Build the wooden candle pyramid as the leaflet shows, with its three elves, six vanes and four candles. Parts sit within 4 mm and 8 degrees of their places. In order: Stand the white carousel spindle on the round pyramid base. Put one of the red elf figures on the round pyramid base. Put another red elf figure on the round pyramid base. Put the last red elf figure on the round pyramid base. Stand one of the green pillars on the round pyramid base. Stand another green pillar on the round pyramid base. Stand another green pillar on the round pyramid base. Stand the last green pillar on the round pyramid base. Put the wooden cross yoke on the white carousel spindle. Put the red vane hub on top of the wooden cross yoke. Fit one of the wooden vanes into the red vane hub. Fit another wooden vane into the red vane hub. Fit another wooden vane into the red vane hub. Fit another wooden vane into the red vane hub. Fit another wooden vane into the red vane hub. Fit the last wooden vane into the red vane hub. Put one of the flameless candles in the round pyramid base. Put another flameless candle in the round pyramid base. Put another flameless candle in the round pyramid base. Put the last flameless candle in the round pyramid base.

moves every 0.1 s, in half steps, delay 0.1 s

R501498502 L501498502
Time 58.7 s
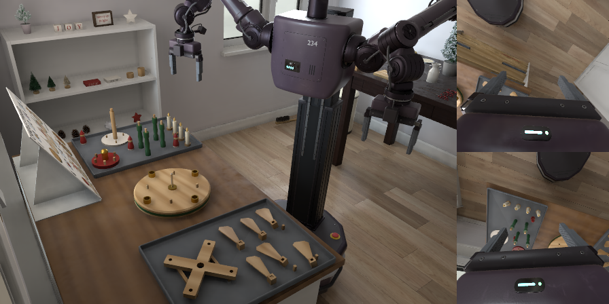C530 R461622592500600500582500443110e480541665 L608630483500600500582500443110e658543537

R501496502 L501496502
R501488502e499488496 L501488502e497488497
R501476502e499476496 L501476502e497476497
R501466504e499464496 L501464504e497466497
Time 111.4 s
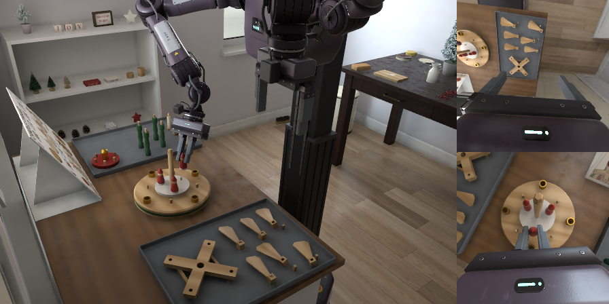C530 R465663509478587455410500544017e435565593 L525584420500600500556500417110e592496453

R488516492
hold
hold
R501498502
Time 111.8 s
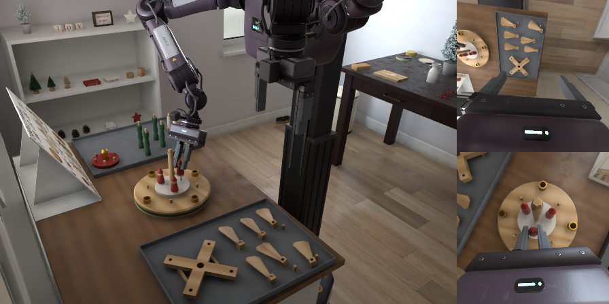C530 R463667506478587455410500544017e436566591 L525583420500600500556500417110e592496453

hold
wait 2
R500500504
R498500505
hold
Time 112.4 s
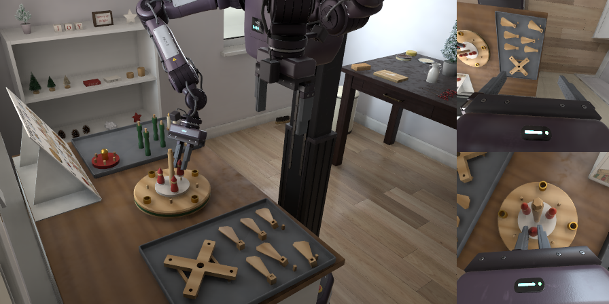C530 R463667506478587455410500544017e436566591 L525583420500600500556500417110e592496453

hold
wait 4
R501502504
R504506505498500501500
R504508505496500501500
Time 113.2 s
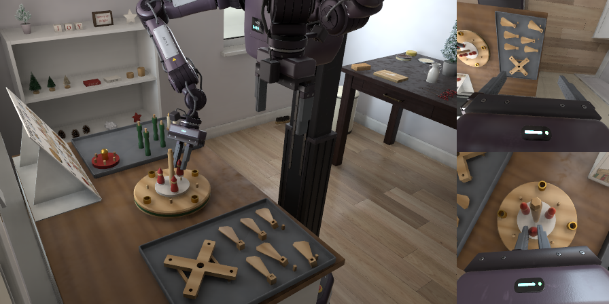C530 R462667507478587455410500544017e436567591 L525583420500600500556500417110e592496453

R502508506
R501508504498500501500
R501510504
R501510502
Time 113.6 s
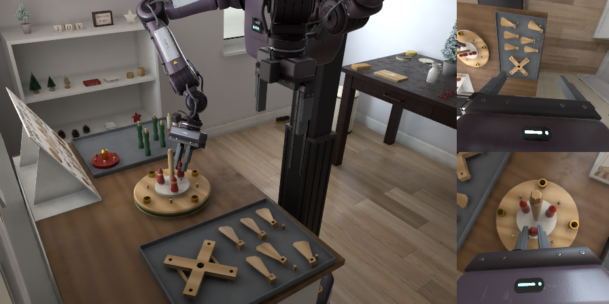C530 R463669507478586454410500544017e436568591 L525583420500600500556500417110e592496453

R501510502
R501510504
R501508504
hold
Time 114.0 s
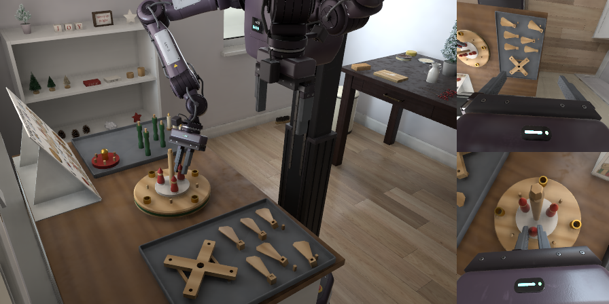C530 R463672507477586454410500544017e436569591 L525583420500600500556500417110e592496453

hold
R501500502500500500515
hold
hold
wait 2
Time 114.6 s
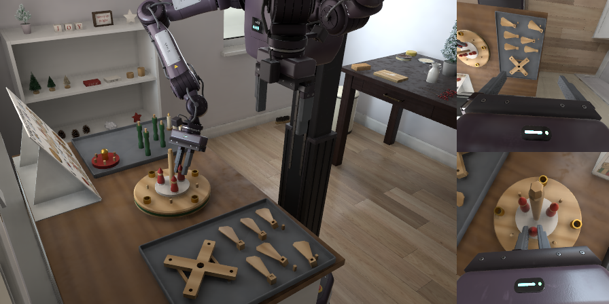C530 R463672507477586453410500544021e436569591 L525583420500600500556500417110e592496453

hold
hold
hold
R499476503
R501454504
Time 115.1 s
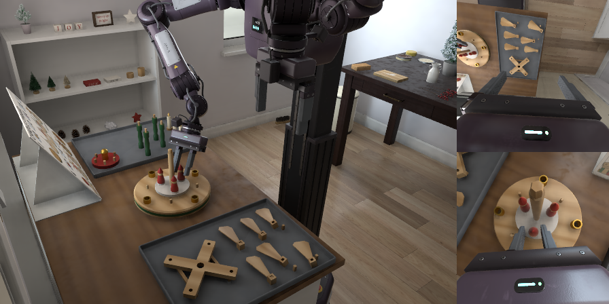C530 R463672507478586454410500544032e436569591 L525583420500600500556500417110e592496453

R505450509
R509456514
R512466515
R514480514
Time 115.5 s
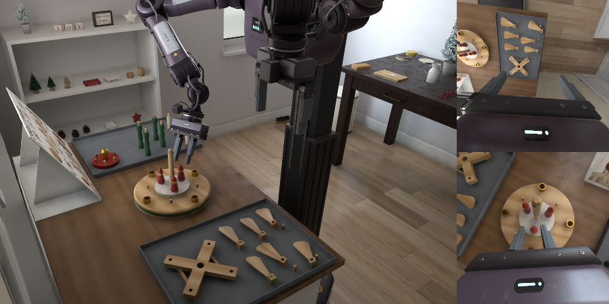C530 R464661509477586453410500544032e435565594 L525583420500600500556500417110e592496453

R508492510
hold
hold
R501498504 L501496504
R501488504e499484496 L501488504e493488498
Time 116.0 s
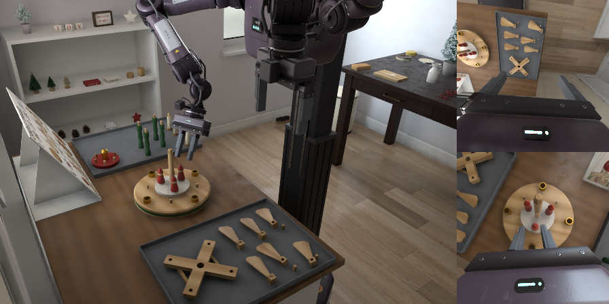C530 R466660510477586454410500544032e435564596 L525583420500600500556500417110e592496453

R499476503e498470494 L501476504e492476497
R501470502e500468496 L501470504e492470497
R501478504e499480498 L501478504e492478497
hold
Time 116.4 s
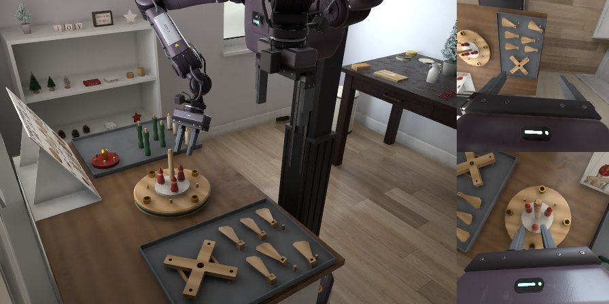C530 R466654510477586453410500544032e435558595 L525578420500600500556500417110e592491453

L501498504
hold
hold
hold
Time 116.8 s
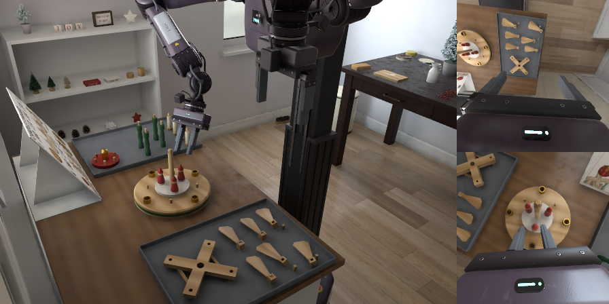C530 R465654510477586454410500544032e435558595 L525578420500600500556500417110e592491453

R489488517504498499500
R477482534509498496504
R462486553514496492500
R451494568518496491500
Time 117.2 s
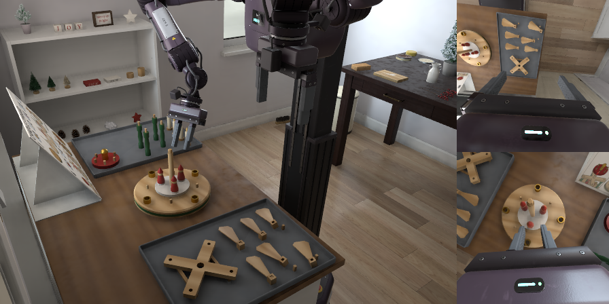C530 R460652516481589459409500542032e434554602 L525578420500600500556500417110e592491453

R444498579520496490500
R441500582522496490500
R439502583522494490500e506466545
R441502580522494491500e505468535
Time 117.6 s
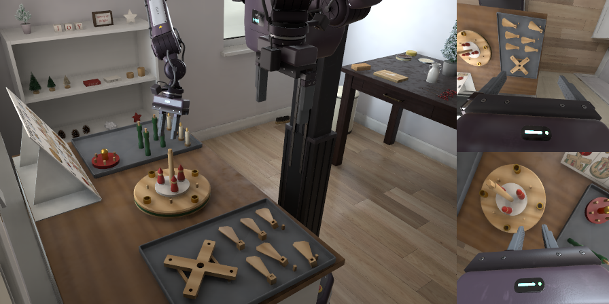C530 R447652534489596473408500539036e435547615 L525578420500600500556500417110e592491453

R441500580524496491500
R441500580524496491500
R444502577521496492500
R450504570519496493500
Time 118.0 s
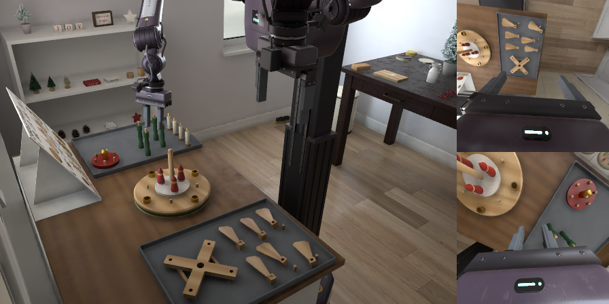C530 R435652549495599488407500536036e436543620 L525578420500600500556500417110e592491453

R458508559517496494500
R468512546513498495500
R484516525508498499500e497514493 Le495500498
R495518510e498520490
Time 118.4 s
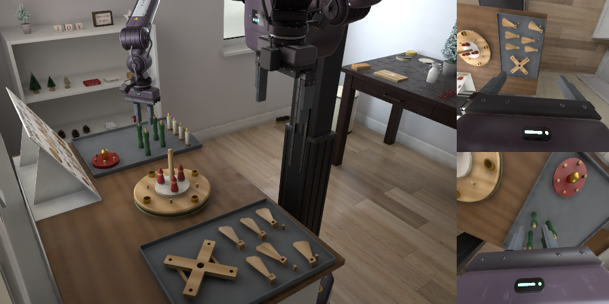C530 R426655561500600499406500533036e437544622 L525578420500600500556500417110e592491453

R500512504502500499500e498510494
hold
hold
hold
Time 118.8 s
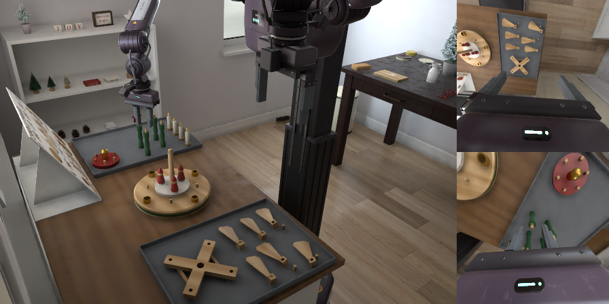C530 R426657561501600500406500533036e437545621 L525578420500600500556500417110e592491453

hold
hold
R502498499
R504498499
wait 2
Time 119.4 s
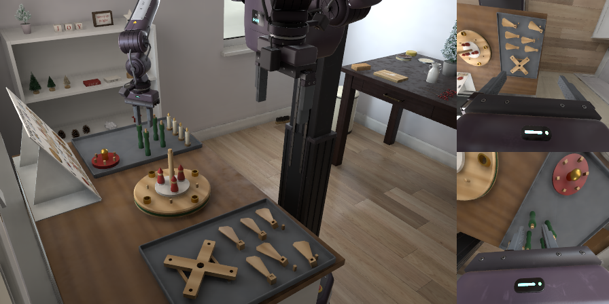C530 R426657561500600500406500533036e437545621 L525578420500600500556500417110e592491453

hold
R503518503
R506538504499502503500
R506546504
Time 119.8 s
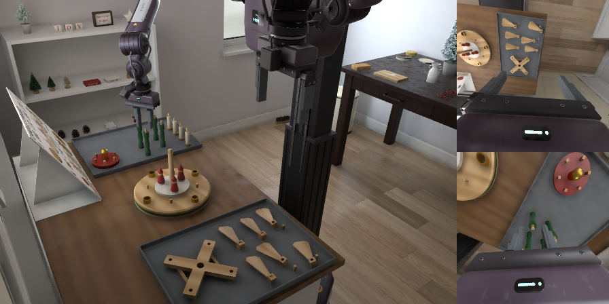C530 R427661561500600500406500534036e436547620 L525578420500600500556500417110e592491453

R503542503
R501532502
R501522502
R503510501
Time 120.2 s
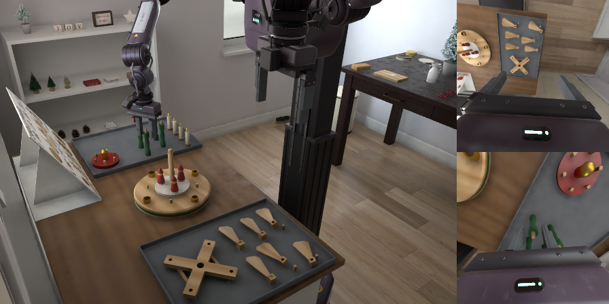C530 R427669561499600500406500534036e436551618 L525578420500600500556500417110e592491453

hold
R501498502
R501498502500500500464
hold
hold
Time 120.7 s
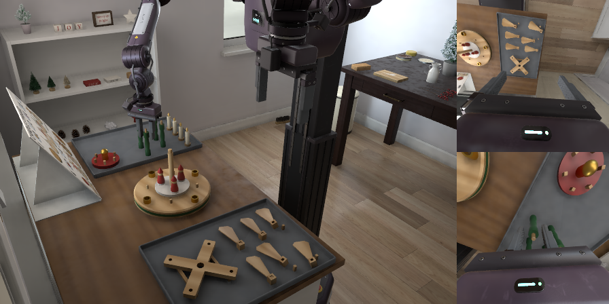C530 R427669561499600500406500534036e436551617 L525578420500600500556500417110e592491453

hold
hold
hold
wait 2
R501478502
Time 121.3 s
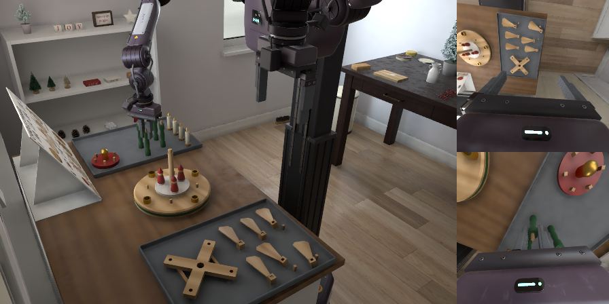C530 R427669561499600500406500534019e436551617 L525578420500600500556500417110e592491453

R501458497
R499458479
R494466455
R489476427500502500500
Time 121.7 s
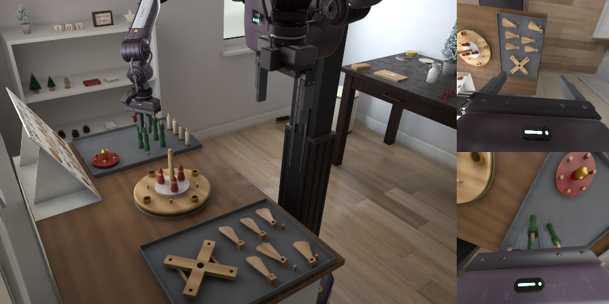C530 R426662559499600499406500534019e436548618 L525578420500600500556500417110e592491453

R485484405
R487490398502502499500
R490488399500504500500
R497488401e501504401
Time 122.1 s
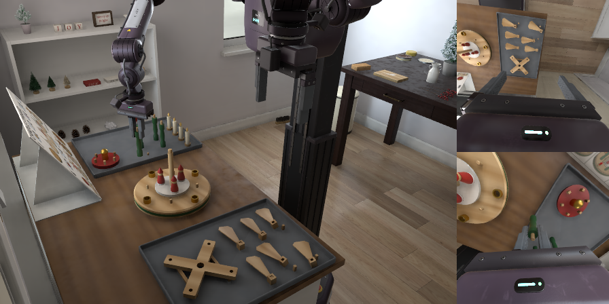C530 R423659540500600500406500535019e433549602 L524578420500600500556500417110e592491453

R506488404500502500500
R519486403500504500500
R531488407
R546488412499504503500
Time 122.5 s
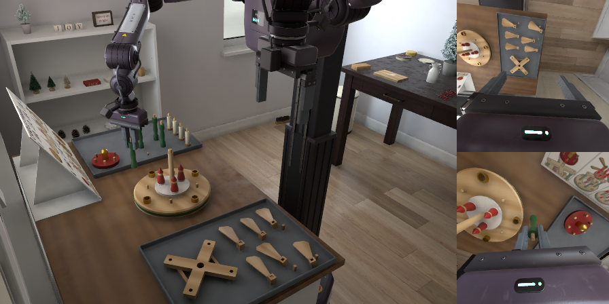C530 R426656514500600500408500538019e436551576 L525578420500600500556500417110e592491453

R558488420
R569488427498502501500
R576488435500502500500
R576490441500504500500
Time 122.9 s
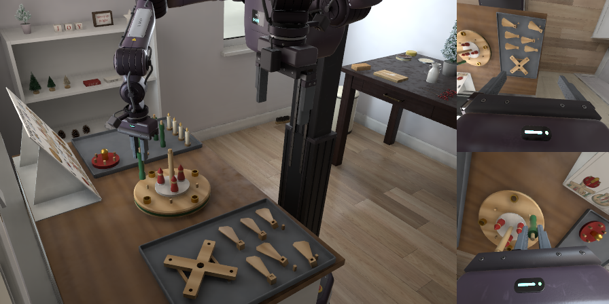C530 R439654496500600500409500540019e443552562 L525578420500600500556500417110e592491453

R572492447
R563496452
R552500463499502498500
R534508476
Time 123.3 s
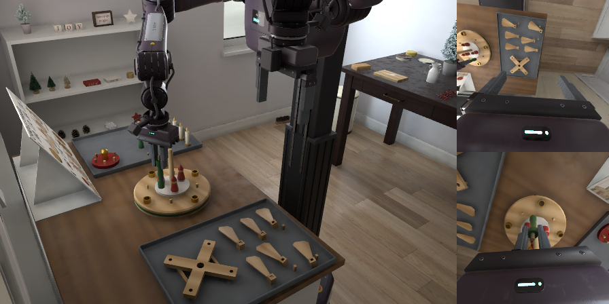C530 R453653486500600500409499542019e448554553 L525578420500600500556500417110e592491453

R521516488
R510520498
R503518503
R501510504
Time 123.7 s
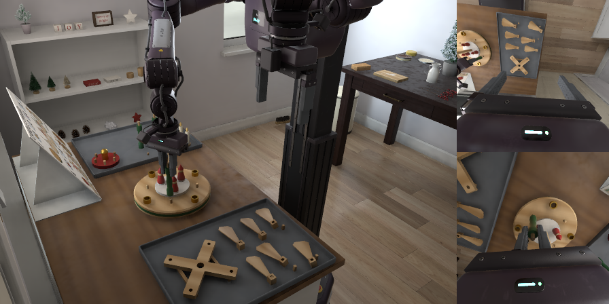C530 R458657482500600500410500543019e453557549 L525578420500600500556500417110e592491453

hold
R501498502
hold
hold
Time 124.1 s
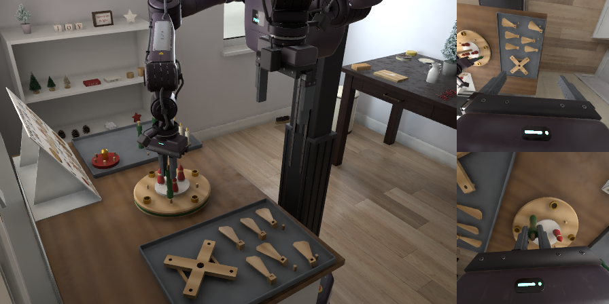C530 R459658481500600500410500543019e453557549 L525578420500600500556500417110e592491453

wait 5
R500498506
hold
hold
hold
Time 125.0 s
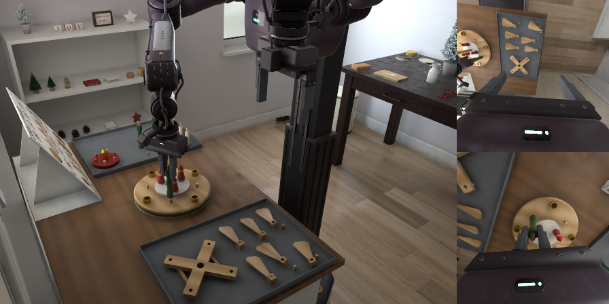C530 R458657482500600500410500543019e452557549 L525578420500600500556500417110e592491453

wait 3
R501500504
R503504503
R503508503498500501500
R501510504
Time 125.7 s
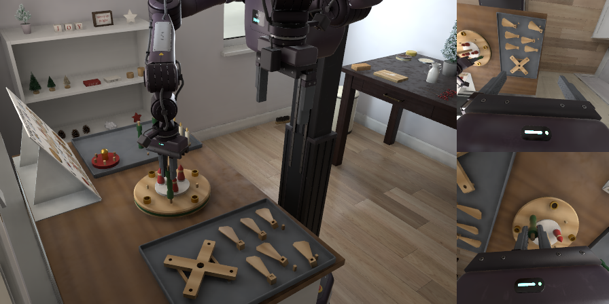C530 R459659482500600500410500543019e453558549 L525578420500600500556500417110e592491453

R500510504
R501508504
R501508504
R501510504
